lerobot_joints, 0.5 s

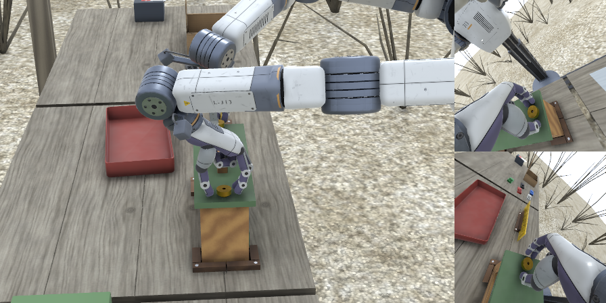R joints 102 8 -119 64 98 -105 156, 607 -144 166, 1 0 -100, -29 -96 -1, 38, tips 15 20 124, 24 73 125, 7 73 125, -10 40 66, -21 39 60. L joints 91 3 -111 21 129 -116 -150, 614 147 166, -1 -1 -100, 98 19 -1, 37, tips 15 -21 125, 23 -73 125, 6 -73 125, -10 -41 66, -21 -39 59. Torso joints 730. Base. Camera 679 1349 850, -5 -89 -45, -100 7 -1
{"right_j1.pos": 102.1, "right_j2.pos": 8.5, "right_j3.pos": -118.9, "right_j4.pos": 63.8, "right_j5.pos": 98.0, "right_j6.pos": -105.3, "right_j7.pos": 155.7, "right_grip.pos": 39, "right_thumb_x.pos": 15.0, "right_thumb_y.pos": 20.2, "right_thumb_z.pos": 124.3, "right_index_x.pos": 24.1, "right_index_y.pos": 73.1, "right_index_z.pos": 125.4, "right_middle_x.pos": 6.6, "right_middle_y.pos": 72.5, "right_middle_z.pos": 124.8, "right_ring_x.pos": -9.6, "right_ring_y.pos": 40.4, "right_ring_z.pos": 66.1, "right_little_x.pos": -21.2, "right_little_y.pos": 39.2, "right_little_z.pos": 59.6, "left_j1.pos": 91.0, "left_j2.pos": 3.4, "left_j3.pos": -111.3, "left_j4.pos": 21.2, "left_j5.pos": 128.9, "left_j6.pos": -116.3, "left_j7.pos": -149.7, "left_grip.pos": 38, "left_thumb_x.pos": 15.3, "left_thumb_y.pos": -20.9, "left_thumb_z.pos": 124.5, "left_index_x.pos": 23.4, "left_index_y.pos": -72.5, "left_index_z.pos": 125.1, "left_middle_x.pos": 6.4, "left_middle_y.pos": -73.1, "left_middle_z.pos": 125.1, "left_ring_x.pos": -10.0, "left_ring_y.pos": -40.6, "left_ring_z.pos": 66.0, "left_little_x.pos": -21.1, "left_little_y.pos": -39.1, "left_little_z.pos": 59.1, "t1.pos": 730.1, "forward.pos": 0.0, "left.pos": 0.0, "turn_left.pos": 0.0}

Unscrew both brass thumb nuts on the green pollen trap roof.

{"right_j1.pos": 99.1, "right_j2.pos": 5.8, "right_j3.pos": -116.9, "right_j4.pos": 51.9, "right_j5.pos": 105.0, "right_j6.pos": -111.6, "right_j7.pos": 166.7, "right_grip.pos": 39, "right_thumb_x.pos": 15.5, "right_thumb_y.pos": 20.4, "right_thumb_z.pos": 124.4, "right_index_x.pos": 24.0, "right_index_y.pos": 73.3, "right_index_z.pos": 125.4, "right_middle_x.pos": 6.5, "right_middle_y.pos": 71.9, "right_middle_z.pos": 124.8, "right_ring_x.pos": -9.6, "right_ring_y.pos": 40.6, "right_ring_z.pos": 65.4, "right_little_x.pos": -20.7, "right_little_y.pos": 39.3, "right_little_z.pos": 59.1, "left_j1.pos": 96.5, "left_j2.pos": -2.7, "left_j3.pos": -141.9, "left_j4.pos": 22.6, "left_j5.pos": 147.1, "left_j6.pos": -115.4, "left_j7.pos": -171.7, "left_grip.pos": 38, "left_thumb_x.pos": 15.4, "left_thumb_y.pos": -20.7, "left_thumb_z.pos": 123.7, "left_index_x.pos": 23.5, "left_index_y.pos": -73.2, "left_index_z.pos": 125.2, "left_middle_x.pos": 5.9, "left_middle_y.pos": -73.6, "left_middle_z.pos": 125.1, "left_ring_x.pos": -10.0, "left_ring_y.pos": -40.6, "left_ring_z.pos": 65.5, "left_little_x.pos": -20.9, "left_little_y.pos": -39.2, "left_little_z.pos": 59.2, "t1.pos": 724.7, "forward.pos": 0.0, "left.pos": -0.1, "turn_left.pos": 0.0}
